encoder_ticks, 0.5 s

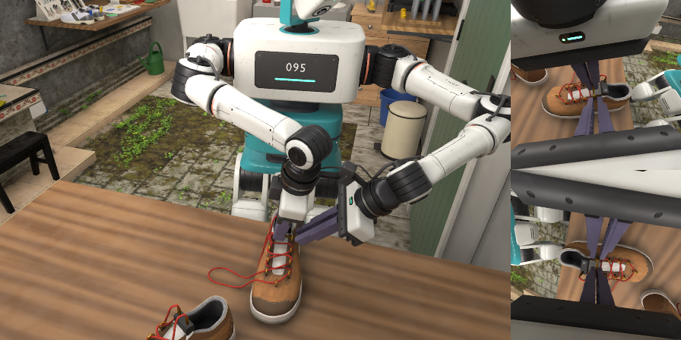R joints 99 -5 -104 55 -68 99 -34, 471 1 120, -24 -17 -96, 97 0 -24, 4. L joints 86 40 -94 88 -53 63 131, 467 50 113, -18 -66 -73, -97 0 24, 9. Torso joints 323. Base. Camera 1118 31 695, -83 -11 -54, -14 99 1
3171,1996,861,2671,1277,3169,1661,4,3027,2508,978,3048,1450,2768,3537,9,323,0,0,2048

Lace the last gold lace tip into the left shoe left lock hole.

3143,2097,905,2775,1292,3061,1682,0,3095,2422,916,3011,1398,2828,3610,9,324,0,0,2048
